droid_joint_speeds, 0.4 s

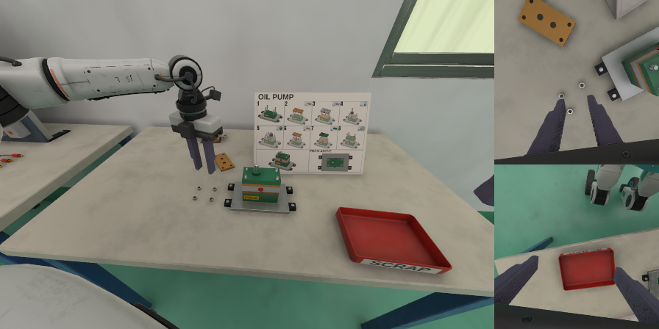R joints 145 47 -116 96 -52 103 -135, 400 -259 273, 0 1 -100, 0 100 1, 128. L joints 122 56 -116 100 -73 89 39, 459 313 107, 0 0 -100, -1 -100 0, 37. Torso joints 298. Base. Head 24 38. Camera 149 35 429, 72 32 -62, 40 -92 0

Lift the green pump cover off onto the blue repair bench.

[0.00, 0.00, 0.00, 0.00, 0.00, 0.00, 0.00, 0.00, -0.07, -0.54, 0.34, -0.28, 0.18, 0.18, -1.09, 0.39, 0.000, 0.000, 0.000, 0.000, 0.00, 0.00]
